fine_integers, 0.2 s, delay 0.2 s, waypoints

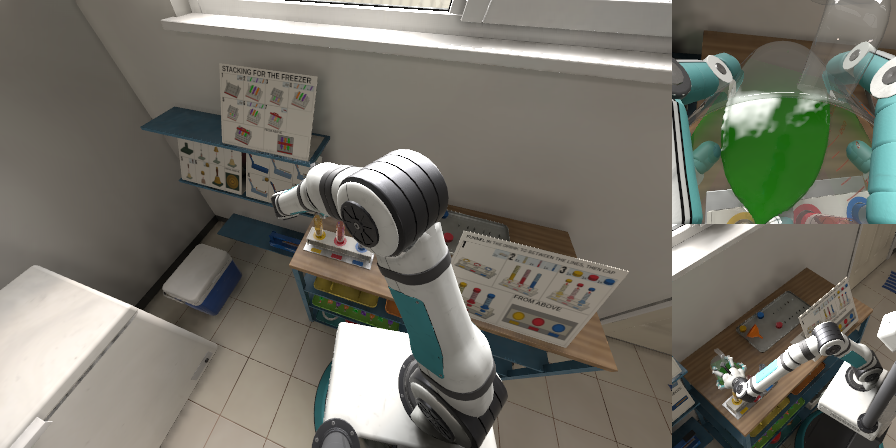R 601 318 230, 77 -35 -54, -62 -58 -52, 107, tips 0 -59 146, 55 -18 147, 36 49 147, -39 53 147, -58 -19 146. Base. Camera 17 202 818, 60 10 -79, 16 -99 0
60128,31755,22962,-22677,13757,-14483,10723,0,-5921,14623,5541,-1824,14650,3583,4866,14654,-3860,5256,14683,-5822,-1911,14638,0,0,0

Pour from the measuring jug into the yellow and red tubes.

60097,31881,23334,-22349,13573,-15033,9258,0,-2455,13759,655,-405,12848,782,683,12958,-988,921,13283,-910,-222,12939,-4,-13,-1
